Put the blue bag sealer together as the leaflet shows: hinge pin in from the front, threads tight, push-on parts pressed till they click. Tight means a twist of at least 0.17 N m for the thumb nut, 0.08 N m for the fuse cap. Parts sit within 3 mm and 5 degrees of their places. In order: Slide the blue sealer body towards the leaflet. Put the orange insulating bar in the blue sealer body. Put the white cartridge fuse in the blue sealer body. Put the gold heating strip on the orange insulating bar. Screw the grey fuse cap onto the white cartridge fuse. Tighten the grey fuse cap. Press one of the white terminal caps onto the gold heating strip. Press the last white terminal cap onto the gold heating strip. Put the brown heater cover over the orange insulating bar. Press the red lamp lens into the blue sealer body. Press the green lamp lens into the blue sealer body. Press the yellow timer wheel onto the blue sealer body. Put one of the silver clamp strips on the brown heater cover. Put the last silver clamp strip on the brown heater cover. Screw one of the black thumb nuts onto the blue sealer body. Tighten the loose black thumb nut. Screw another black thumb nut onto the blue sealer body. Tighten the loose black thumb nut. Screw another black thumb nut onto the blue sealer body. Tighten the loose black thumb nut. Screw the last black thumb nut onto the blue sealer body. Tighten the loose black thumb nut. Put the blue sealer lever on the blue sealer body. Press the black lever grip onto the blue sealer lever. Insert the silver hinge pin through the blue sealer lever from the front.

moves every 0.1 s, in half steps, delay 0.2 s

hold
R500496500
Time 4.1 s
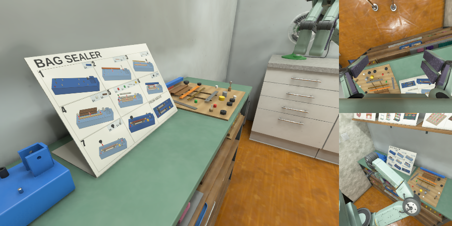C526 R579514348500600500425500434120e631493410

R500484500e500484500
R500474500e500474500
R500478500e499476502
R500492500
hold
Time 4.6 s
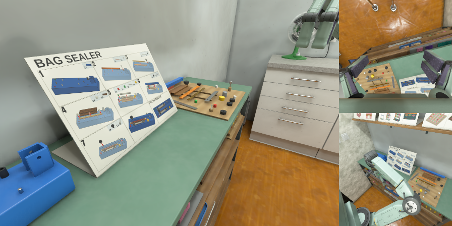C526 R579510347500600500425500434120e631489410

hold
hold
hold
B501501501
B508504506
B518509514
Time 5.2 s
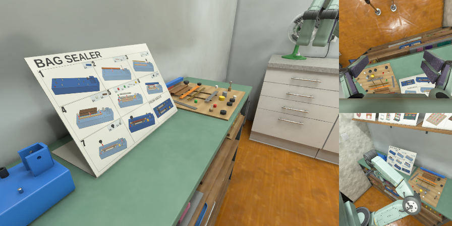C526 R579510347500600500425500434120e630489410

B530516523
B540522530
B549527536
B553529540
B556531543
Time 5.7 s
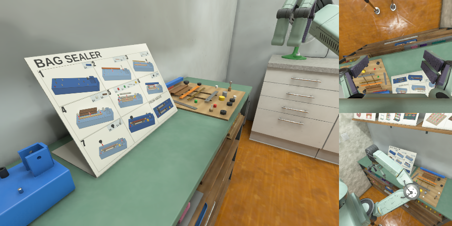C526 R557510344500600500431500427120e602489410

B557532545
B556532543
B550528538
B543524533
B534518527
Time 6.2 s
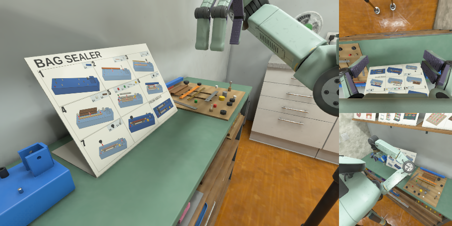C526 R518510332500600500443500418120e553489405

B524513519
B513507510
hold
hold
hold
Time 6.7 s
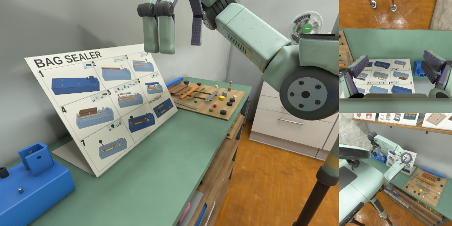C526 R504510326500600500448500414120e535489401

hold
hold
hold
R498500499
R489504495500506500500
R476510489500512500500
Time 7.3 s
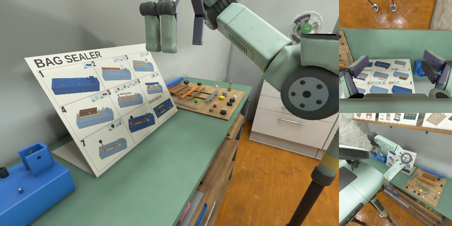C526 R504510326500600500448500414120e535489401

R452520478500524500500
R428528468500534500500
R408538458500544500500
R394542454499552502500e444496449
R389544452499554502500e430512445
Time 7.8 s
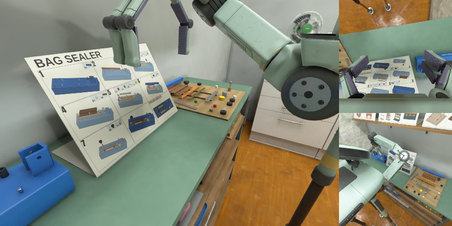C526 R490515320501600500429501430120e529485395

R389544451499554502500e434512440
R385546449499554504500e428526436
R387546450501554504500e429534433
R391546451499554502500
R389544451499554502500
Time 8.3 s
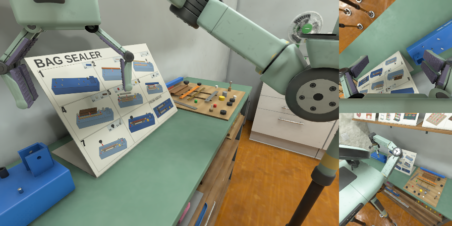C526 R461527307501600500404501471120e511490378

R389544451499554504500
R387546450501554504500
R387546450501554504500
R390544449499554504500
R401544454499548504500
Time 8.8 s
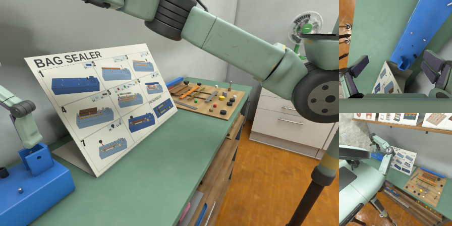C526 R432539294502600500402501520120e497497353

R419544463501538504500
R435550472501532504500
R456560479501522504500
R474564489499512502500
R488552497
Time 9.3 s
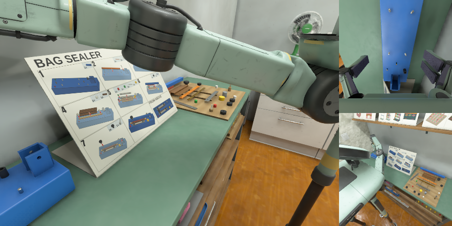C526 R413551285501600500414501551120e492508325

R496534499
hold
hold
hold
hold
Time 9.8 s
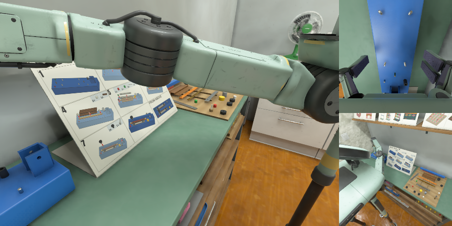C526 R411559285500600500415500553120e491511326

hold
R501514498
R501526496
R501538498
R500540500
R500540500
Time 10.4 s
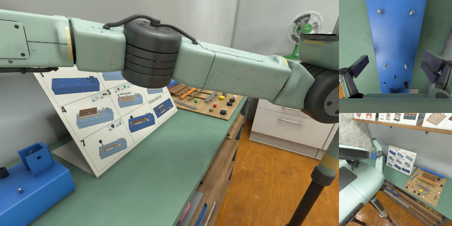C526 R412564284500600500415500553120e490513327

R500538500
R500534500
R500530500
hold
R500504500
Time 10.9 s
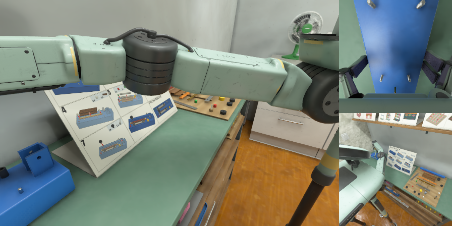C526 R412573284500600500415500553120e489517330

hold
R500500500500500500460
R498500499500500500460
R500500500500500500460
R500500500500500500460
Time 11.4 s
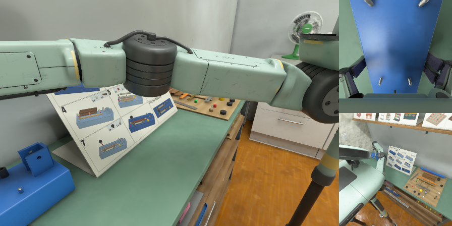C526 R411574284500600500415500553113e489518330

R500500500502500501490
R500500500502500501490
R500500500499500502490
hold
hold
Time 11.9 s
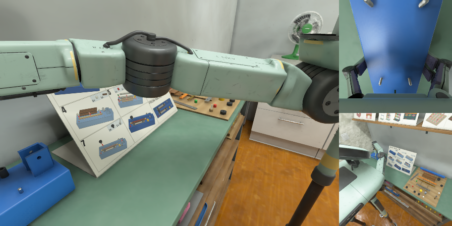C526 R412574284500600500415500553110e489518330

hold
R502496499
R507492496
R522492487
R539492478e501476534
R559492469
R571492460
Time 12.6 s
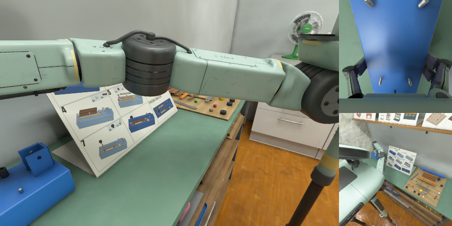C526 R413574284500600500416500554110e489516334

R574492456
R577492453
R580492452
R580490452
R572490456
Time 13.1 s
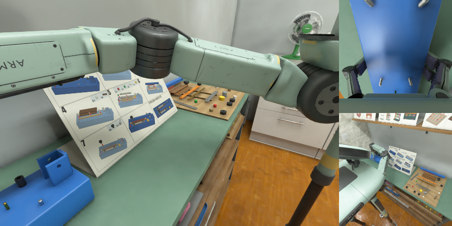C526 R427574277498600500415498552110e491511343

R565490460499500496500
R551490466
R540490474
R531490484
R532490490
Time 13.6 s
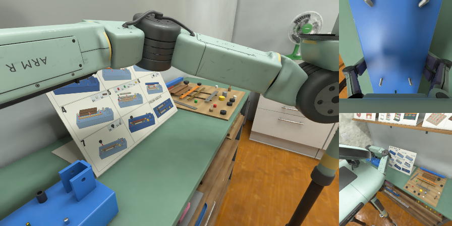C526 R440574270499600501415498552110e492509344

R540490497
R547490503
R544492506
R535490508
R528492512
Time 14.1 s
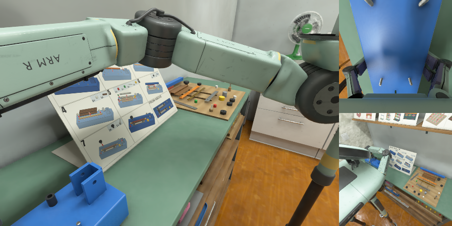C526 R446574269498600499415498553110e493507349

R524492519
R530492533
R536492549
R542492566
R544492572
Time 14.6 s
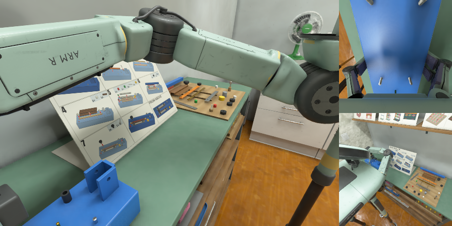C526 R451574273499600499415500552110e494506355

R545492577
R546490575
R546492575
R544490572
R544490572e538494565
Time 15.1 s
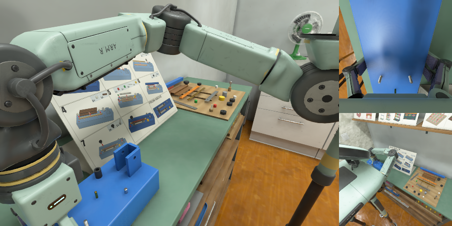C526 R461574288499600499415500552110e501503372

R546490573e536516566
R546490573e538518565
R543490570
R545490571
R545488571
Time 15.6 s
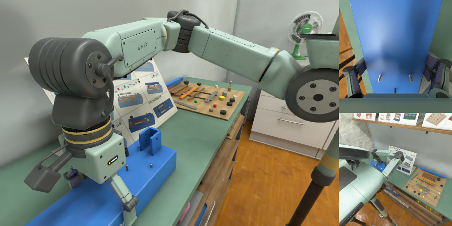C526 R471574305499600499415500553110e511505389

R545488571
R545488571
R543488568
R543488568
R543488568
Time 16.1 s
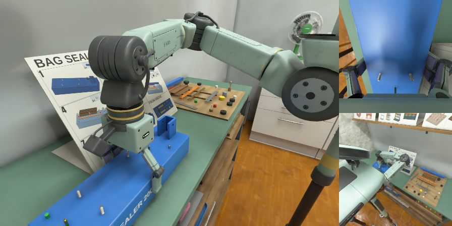C526 R481574321499600499415500552110e525505403

R545488571
R545488569
R545490569
R545490571
R543490568
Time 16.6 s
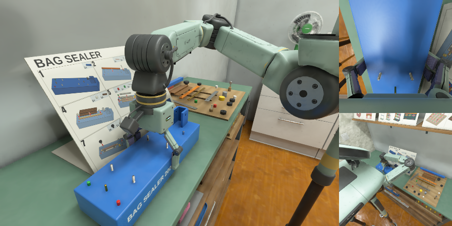C526 R491574336499600499415500552110e543506414

R541488568
R543488568
R539490561
R537488554
R528488543
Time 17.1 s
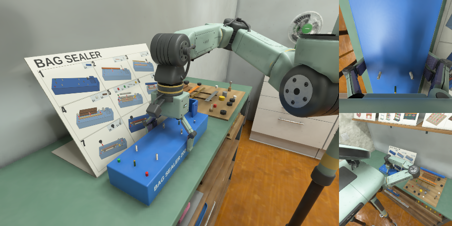C526 R501574352499600499415500552109e563509421

R518488532
R508492517
R501496504
hold
R499498502
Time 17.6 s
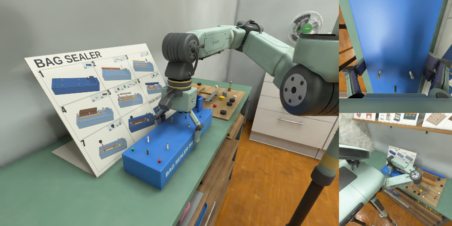C526 R506574358499600499415500552110e570510422

hold
hold
R499498502501502498510
hold
hold
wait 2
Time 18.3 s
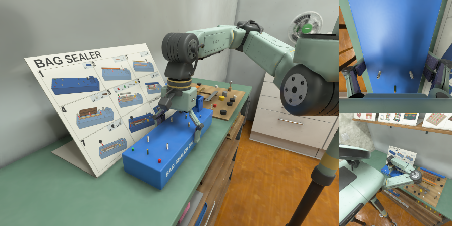C526 R505574359500600499415500553117e570510422

hold
R500492500
R500476500
R500452500
R500426500
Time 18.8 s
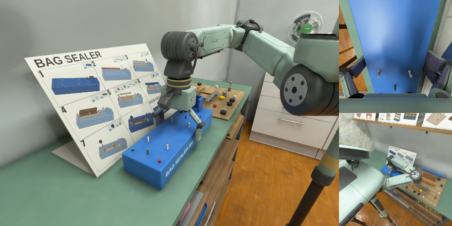C526 R505572358500600500415500553120e570508422

R502408507500504500500
R505402518500514500500
R510418546500532500460
R517448580501556498460
R523474604501572498460
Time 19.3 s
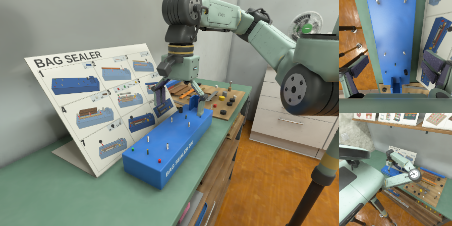C526 R506550363499600500422499562119e577499419

R527490611500578500460
R528498616500582500460
R527500618500582500460
R526502615501580498460
R526502615502580499460
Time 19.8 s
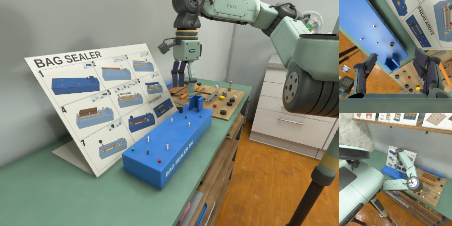C526 R513547392500600499480501598079e600497416

R527504613502580499460
R530506616502582501467
R532508615502582501500e525518499
R533510611502580501500e517532507
R532516609502580499500e512520503
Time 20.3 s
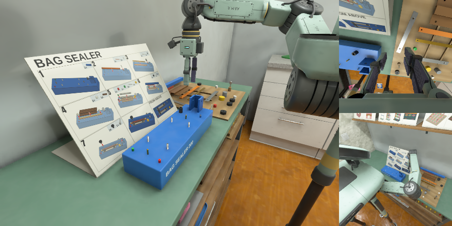C526 R520548422500600499551501586034e610497412

R534518609502578499500
R534516609502578499500
R535518612502580501500
R535518612502582501500
R536518610502580501500
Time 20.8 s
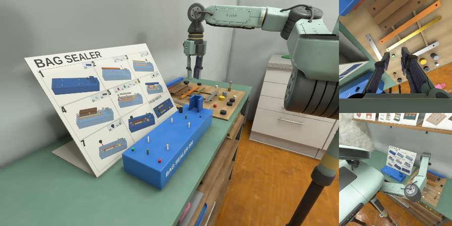C526 R529552451500600499595500530028e611499413

R534518609502580499500
R532518609502578499500
R528526595502568499500
R522542570502552501500
R511548543502532501500
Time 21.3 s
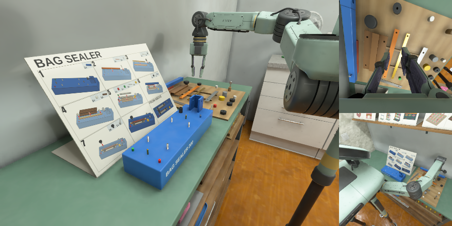C526 R539557479500600499592500460028e603502417

R503544519
R499530504
R498514499
R498504499
hold
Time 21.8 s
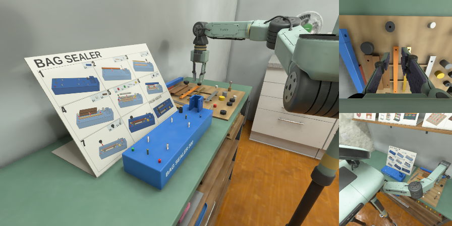C526 R540566485500600500585500448028e602507418

hold
hold
R502516499500502500500
R502532499
R502538499
R500532500
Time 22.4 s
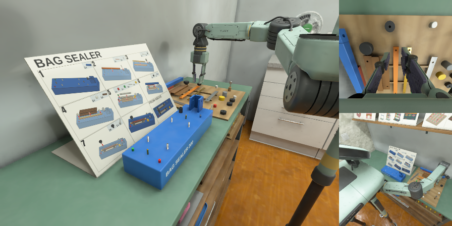C526 R540569484500600500585500447028e603508419

R502522501
hold
hold
R498500499500500500472
hold
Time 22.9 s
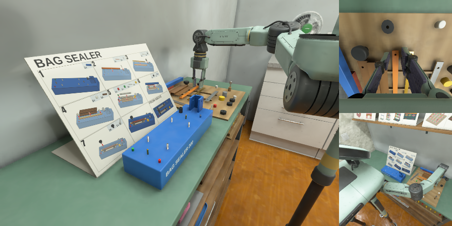C526 R541574484500600500585500447028e603510419

hold
hold
hold
hold
hold
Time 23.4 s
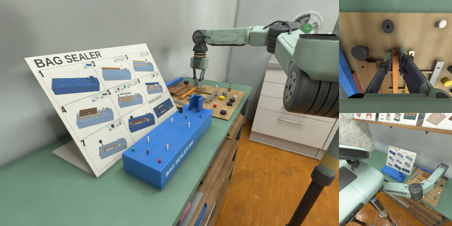C526 R540574484500600500585500447016e603510419

hold
hold
hold
R500482500
R501462498
R500434485
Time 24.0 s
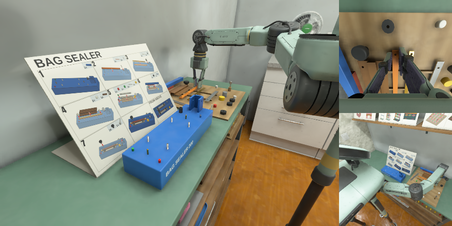C526 R540574484500600500585500447015e603510419

R498416468
R493422434
R489438399e546458467
R488458378e556486472
R486466370e554490471
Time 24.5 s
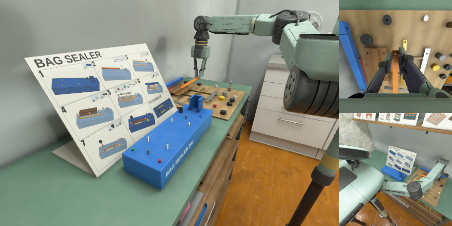C526 R540556474500600501585501447015e609499413

R488474370e544492475
R485472367e536502483
R481476368e525500486
R476480369e512486487
R468486369496498499500e497488497
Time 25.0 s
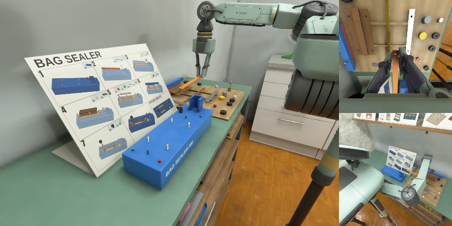C526 R536548440500600501585501447015e621497407

R460492368e482506514
R452498373e468502518
R450500374e451502526
R447498369e437500532
R450500374e429486524
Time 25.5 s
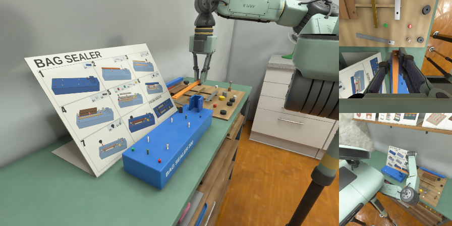C526 R527545406500600501585500448015e615495409

R449502376e411492527
R450506380e403496527
R460530406e418498519
R475552439e447502510
R489552472e475512510
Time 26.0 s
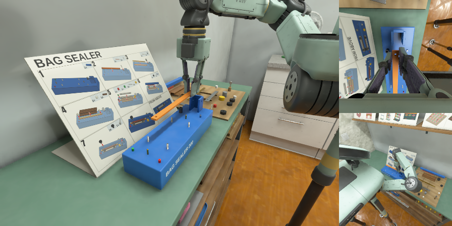C526 R514546374501600501585500448015e593492415

R496540491
R498524499
hold
hold
hold
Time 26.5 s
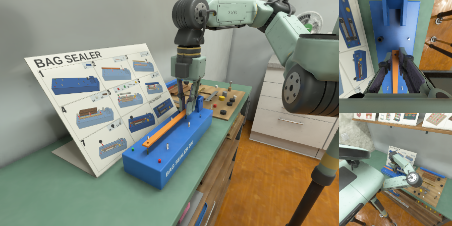C526 R512557369500600500585500448015e589494416

hold
R500508500
R498514499502498501500
R498518499
R500514500
hold
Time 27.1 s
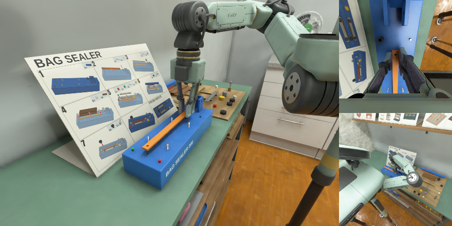C526 R512559369500600501586500449015e588494417

R500502500
hold
hold
R500506500
R500510500
R500512500
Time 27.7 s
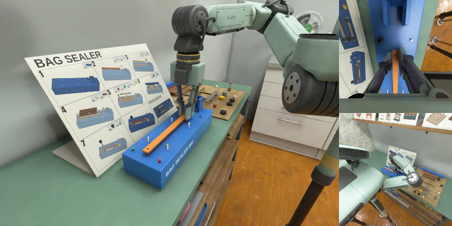C526 R512560369500600501586500449015e588495417

R500512500
hold
R500502500500500500510
R500500500500500500508
hold
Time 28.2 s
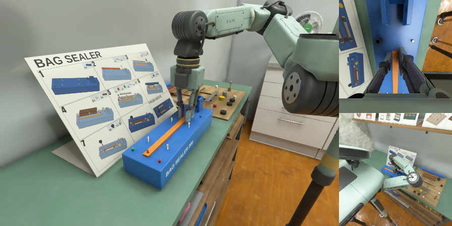C526 R512563369500600501586500449016e588495417

hold
R500498500
R500486500
R502470501
R508446508
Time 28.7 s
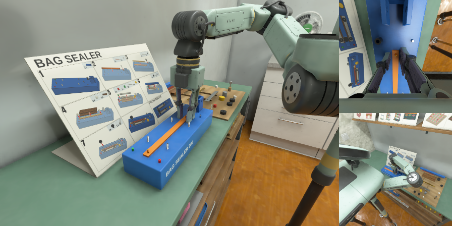C526 R512562369500600501586500449023e588495417

R517428521500500500494e536492491
R537438548e564512493
R556460574e590530492
R570482590e603544487
R573494595
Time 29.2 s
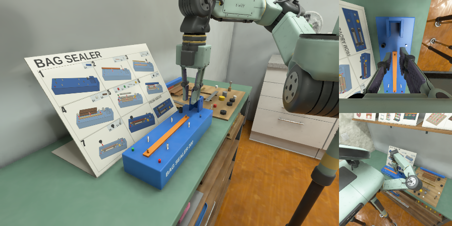C526 R519547378499600501586501449017e602496415

R577502598
R577506598e595522458
R567524587e580516458
R552540566501500498500e556526472
R532558542
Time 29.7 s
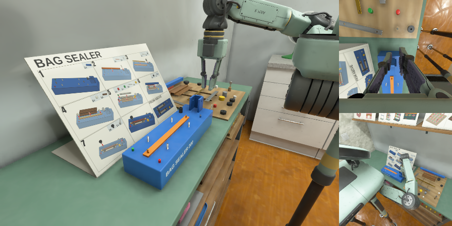C526 R538548403499600500586501449017e627506407

R516564523
R506554508
R501538502
R500520500
hold
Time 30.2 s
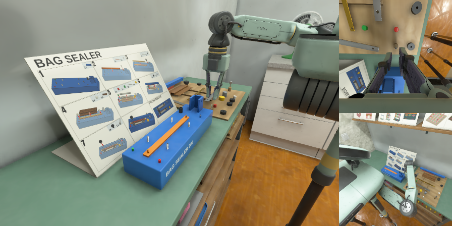C526 R542562409500600500586500449017e632513405

R500500500
hold
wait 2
R501516498
R501532498499502502500
R502540501
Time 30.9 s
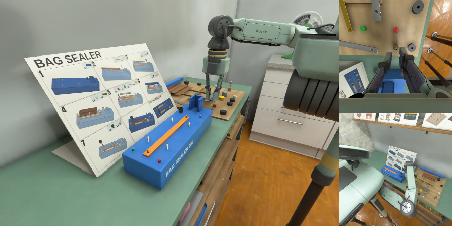C526 R542563409500600500586500449017e632514406

R502536501
R500520500
R500506500
hold
R500500500500500500482
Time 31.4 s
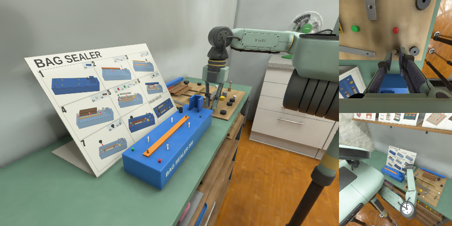C526 R542571409499600500585501448017e633518406

hold
hold
hold
hold
hold
hold
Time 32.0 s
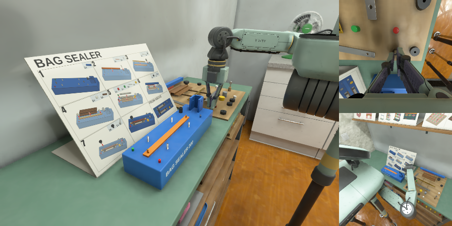C526 R542571409499600500585501448005e633518406

hold
hold
hold
R500486500
R500468500
